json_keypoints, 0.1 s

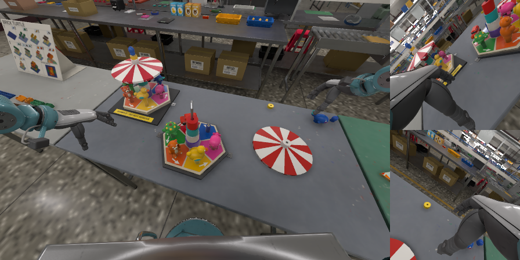R 566 -506 129, 6 17 -98, 94 -35 0, 85, tips 15 -3 124, 21 96 126, 4 97 125. L 453 330 107, 0 0 -100, -87 50 0, 96, tips 15 12 123, 21 -106 124, 4 -106 125. Base. Camera 170 -3 487, 61 -2 -79, -3 -100 0
{"right": {"points": [558.4, -526.3, 247.3, 517.0, -487.3, 129.4, 615.1, -523.8, 129.3], "thumb": [15.0, -3.2, 124.1], "index": [21.3, 96.3, 125.7], "middle": [4.4, 96.6, 125.4]}, "left": {"points": [452.3, 330.8, 227.0, 402.2, 359.1, 106.8, 502.9, 301.3, 107.3], "thumb": [15.2, 12.0, 123.1], "index": [21.2, -105.7, 124.2], "middle": [4.1, -106.2, 125.3]}, "base": [0.0, 0.0, 0.000]}

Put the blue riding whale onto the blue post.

{"right": {"points": [556.4, -557.7, 229.9, 523.3, -510.4, 112.4, 614.0, -562.7, 112.4], "thumb": [15.1, -3.1, 124.1], "index": [21.2, 97.2, 125.6], "middle": [4.4, 96.8, 125.3]}, "left": {"points": [452.3, 330.8, 226.9, 402.3, 359.1, 106.7, 502.9, 301.4, 107.2]}}
